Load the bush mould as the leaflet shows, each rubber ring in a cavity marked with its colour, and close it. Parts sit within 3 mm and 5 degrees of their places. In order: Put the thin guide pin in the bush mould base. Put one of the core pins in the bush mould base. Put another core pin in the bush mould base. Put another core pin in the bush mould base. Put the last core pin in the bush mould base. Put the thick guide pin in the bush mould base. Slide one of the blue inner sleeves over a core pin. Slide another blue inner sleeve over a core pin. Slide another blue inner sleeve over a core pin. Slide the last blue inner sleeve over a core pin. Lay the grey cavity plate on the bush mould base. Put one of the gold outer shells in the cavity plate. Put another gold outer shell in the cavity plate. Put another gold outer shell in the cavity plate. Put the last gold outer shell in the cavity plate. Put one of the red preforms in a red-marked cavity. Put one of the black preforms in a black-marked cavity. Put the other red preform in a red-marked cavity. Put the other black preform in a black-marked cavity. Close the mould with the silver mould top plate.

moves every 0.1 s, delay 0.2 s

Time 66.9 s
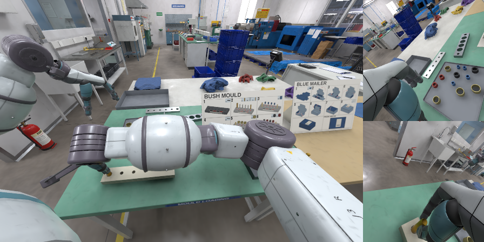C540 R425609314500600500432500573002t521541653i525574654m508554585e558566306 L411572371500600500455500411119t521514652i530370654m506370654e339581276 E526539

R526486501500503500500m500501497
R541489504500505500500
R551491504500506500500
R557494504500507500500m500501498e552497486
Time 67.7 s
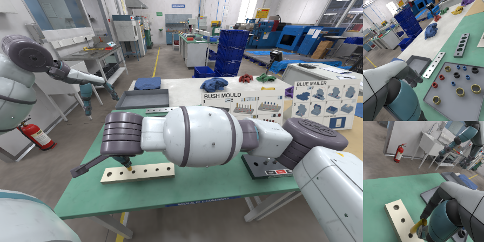C540 R451600316499600501440499580003t521541653i525574654m508556579e582561301 L411572371500600500455500411119t521514652i530370654m506370654e339581276 E526539

R559498504500507500500t503510497
R559498504500507500500
R559499504500507499500e549495465
R559498505499507499500e547492463
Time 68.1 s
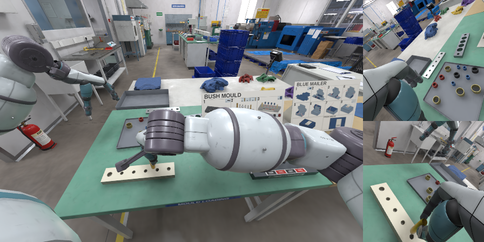C540 R474599317499600500448499586003t521542653i525574654m508556578e604560289 L411572371500600500455500411119t521514652i530370654m506370654e339581276 E526539

R558498505499507499500e545493461
R558499505499508499500e542496459
R559500504500508499500e542495455
R559500504500507500500e539495452
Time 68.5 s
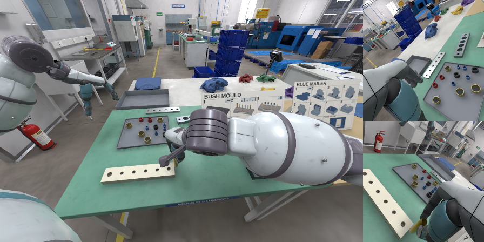C540 R498599319499600500457500590003t522542652i525575654m508556578e624559274 L411572371500600500455500411119t521514652i530370654m506370654e339581276 E526539

R559500504500507500500e536495451
R558500504500507499500e532494452
R558500504500507499500e528495452
R559501505500507499500e526494451
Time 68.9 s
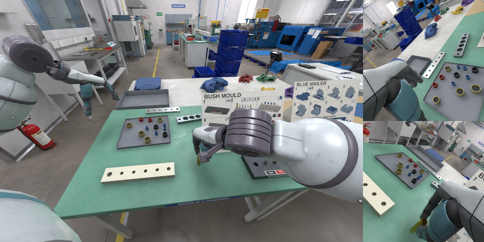C540 R522599320499600500467500594003t522542652i525575654m508556578e639558254 L411572371500600500455500411119t521514652i530370654m506370654e339581276 E526539

R559501505500508500500e523494452
R559501504500508500500e520494452
R559502504500507499500e517494454
R558503504500507499500e514493457
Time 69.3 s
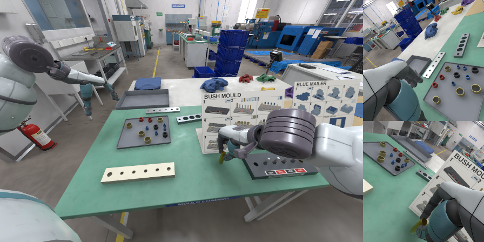C540 R545599322499600500476500597003t522542652i525575654m508556578e650555234 L411572371500600500455500411119t521514652i530370654m506370654e339581276 E526539

R557505504499507500500
R553505504500507500500
R546505504500506499500
R533507502500504499500
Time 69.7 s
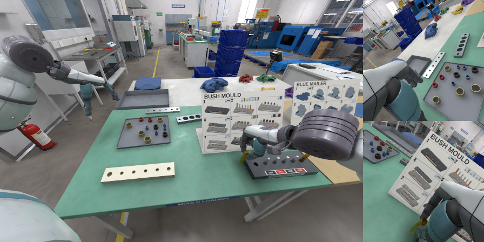C540 R569601323499600500486500599003t522542652i525575654m508556578e656553216 L411572371500600500455500411119t521514652i530370654m506370654e339581276 E526539

R522507502500503500500
R511505501
hold
hold
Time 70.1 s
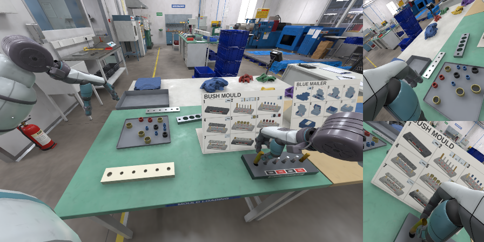C540 R583603324499600499492500600003t522542652i525575654m508556578e657553207 L411572371500600500455500411119t521514652i530370654m506370654e339581276 E526539

hold
R500501499
R500504498501500500500
R500507498
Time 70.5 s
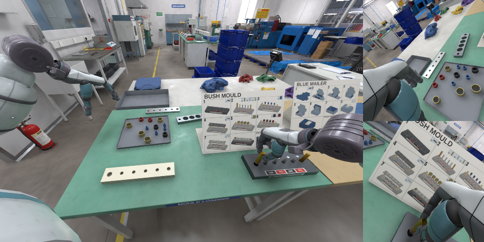C540 R584604324499600500493500600003t522542652i525575654m508556578e657554206 L411572371500600500455500411119t521514652i530370654m506370654e339581276 E526539

R500508498
R500508500e500500499
R500508500
R500507500
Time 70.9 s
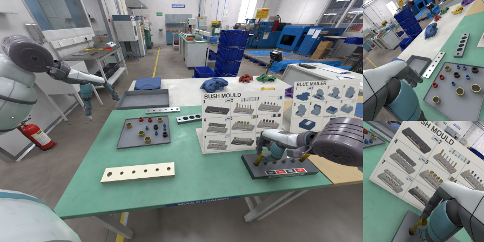C540 R584606324499600500493500600003t522542652i525575654m508556578e657555205 L411572371500600500455500411119t521514652i530370654m506370654e339581276 E526539

R500507500
R500504500
hold
hold
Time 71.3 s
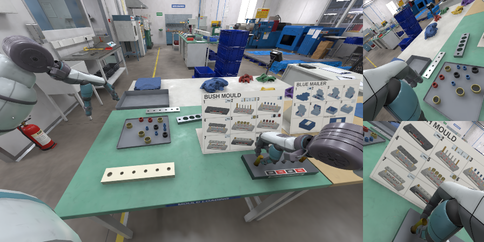C540 R585610324499600500493500600003t522542652i525575654m508556578e657556205 L411572371500600500455500411119t521514652i530370654m506370654e339581276 E526539

hold
R500500500t501505499i500495499 L502492497t500497501i500503501m500503500
R500501500t501500500i500499500 L504482494t500494501i500507501m500507500
Rt500499500i500501500 L507470490t500490501i500510501m500510500
L509463486t500489500i500510500m500511500
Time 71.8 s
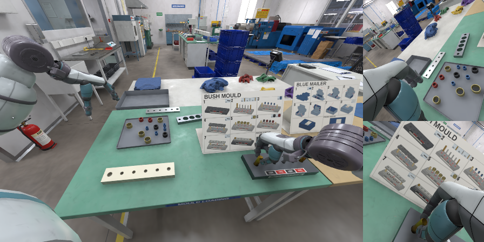C540 R584610324499600500493500600003t522542653i524575654m508556578e657556205 L412571371500600500455500411119t521513652i530371654m506370654e339580277 E526539

R500496500t500499500i500501500 L512456482t500490500i500509500m500511500
R498494500i500501500 L514452479t500490500i500510500m500511500
R487492500500499500500t500495500i500505500m500500501 L515450477t500494500i500510500m500511500
R474494499t500490500i499509500m500499507 L515450477t500494500i500503500m500505500
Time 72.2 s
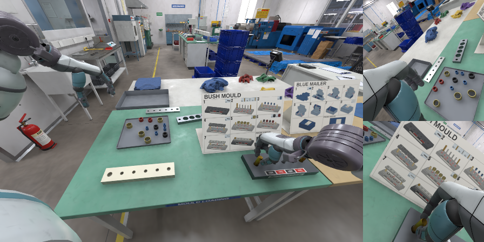C540 R584610324499600500493500600006t522540653i524576654m508556578e657556205 L415557366500600500455500411096t522500653i530384655m506384654e339573282 E526539

R460495500500498500500i498509500m500498509e495503528 L513455479t500495500i500503500m500504500
R451497502500497500500m500498509e492505537 L512461482m500501500
R445498505m500500507e488507546 L510473485t500489500i500508500m500504500
R443499507500498500500t500499500m500501505e484509551 L507481489t500499500i500501500m500501500
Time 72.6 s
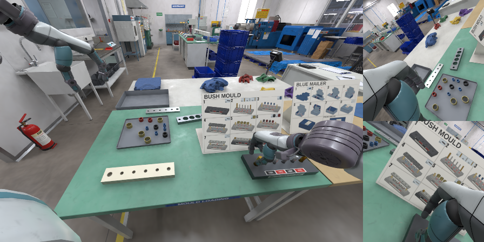C540 R575608324499600501492499600017t522531653i523584655m508554584e656556211 L421537356499600500455500411080t522492653i530392655m506393654e338560289 E526539

R443500509500497500500m500500503e481509553 L503492494
R444501511499497500500m500501502e477511554 Lm500499500
R445500514500497500500e474509554 L500500500
R445501516500497501500e471508553 L500500501
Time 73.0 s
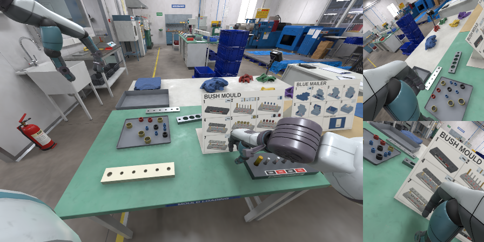C540 R556607326499600500489499599021t522529653i522587655m509554591e650559231 L424529352499600500455500410071t522487653i530396655m506395654e338552292 E526539

R447502518e468507552
R448501521500498500500e465507551 L500500500500500499500
R448501523500498500500e462506549
R449502524500497500500e461505545
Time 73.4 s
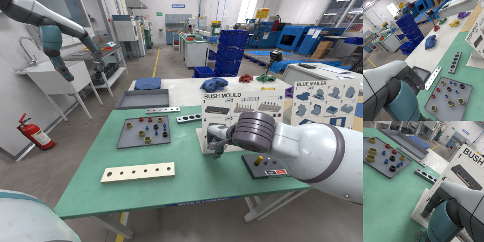C540 R534607332499600500485500599021t522529653i522587655m509555592e639563253 L424528351499600500455499411075t522490653i530394655m506395654e338552291 E526539

R450503525e460504542
R451503527501498500500e459504540
R452503528501498500500e458503537
R452502530501497500500e457503534
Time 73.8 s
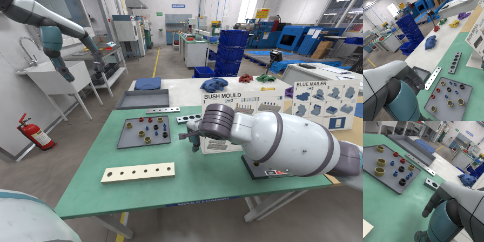C540 R511608343500600499481501598021t522529653i522587655m509555593e624565272 L424529352500600500455500410075t522490653i530394655m506395654e338552291 E526539

R453502531e457501531
R454504531501498501500e457502528
R455504532501498501500e456501526
R455504532e454501524
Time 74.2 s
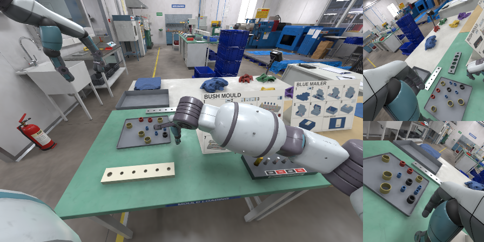C540 R492609355500600499478501598021t522529653i522587655m509555593e606565287 L424529351500600500455500410075t522490653i530394655m506395654e338552291 E526539

R455504533501498500500e454500522
R455504533501498500500e452500520
R455505534501498500500e452500518
R456505534e451498516
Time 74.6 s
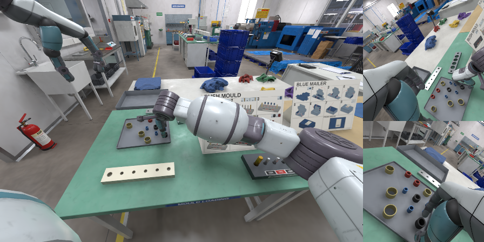C540 R473611368500600499476501597021t522529653i522587655m509555593e587565298 L424529351500600500455500410075t522490653i530394655m506395654e338552291 E526539

R461507531501499501500
R466506527501498501500
R476508520
R484507514
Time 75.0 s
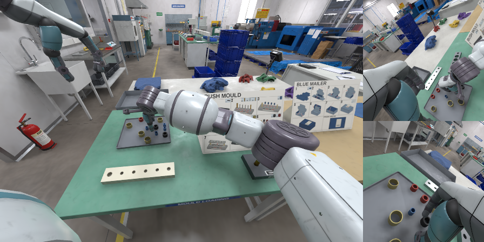C540 R458613380500600499474501597021t522529653i522587655m509555593e567565305 L424529351500600500455500410075t522490653i530394655m506395654e338552291 E526539

R493505507
hold
hold
hold
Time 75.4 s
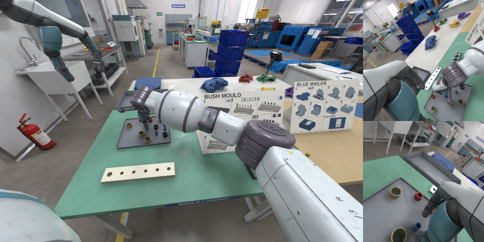C540 R448616387500600499472501596021t522529653i522587655m509555593e557566306 L424529351500600500455500410075t522490653i530394655m506395654e338552291 E526539

hold
R500507501i500499500
R499514501501500500500t499504500i500496500e499504499
R500518501t500507500i501492500
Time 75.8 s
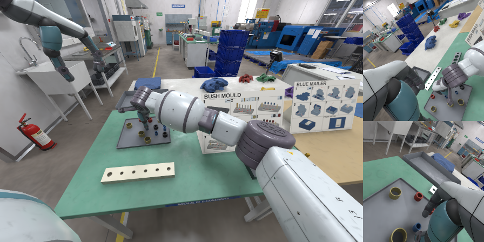C540 R448616387499600500472500596021t522529653i522587655m509555593e558566306 L424529351500600500455500410075t522490653i530394655m506395654e338552291 E526539

R500515500t500510500i501490500
R500510500t500510500i501489500
Rt500509500i501496500
Rt500502500i501496500
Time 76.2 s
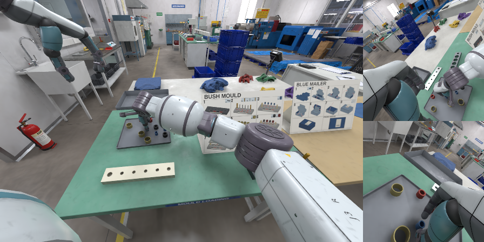C540 R448622388500600500472500596011t522535653i523580655m509555593e557569306 L424529352500600500455500410075t522490653i530394655m506395654e338553291 E526539

Rt500500499i500497499
Rt501503498i501492497m500500497
Rt501509497i501489496m500499496
R500496500t501510497
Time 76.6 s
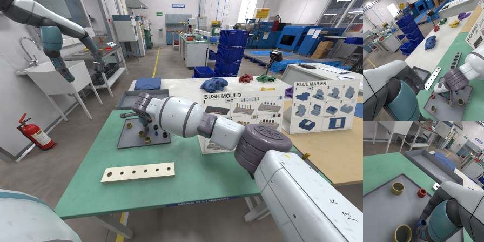C540 R448623388499600500472499596005t521540653i524575655m509555593e557569305 L424529352500600500455500410075t522490653i530394655m506395654e338553291 E526539

R502491499i501492498m500500496
R508484494m500500496
R516480487500501500500m500500496
R527478477t502509498i501491497m500500496e534490496
